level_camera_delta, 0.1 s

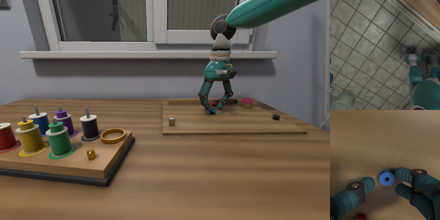R 170 157 477, 1 100 0, -98 1 -21, 24, tips 0 -21 146, 12 20 146, -12 20 147. L -467 -284 -79, 0 100 0, 83 0 56, 126, tips 0 75 145, 12 -74 147, -12 -74 147. Base. Head -34 20. Camera 196, 0 34 94, 100 0 0

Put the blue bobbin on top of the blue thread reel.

R499512500501500500499t500499500i500500500m500500500 L500500500 B500500500 E500500
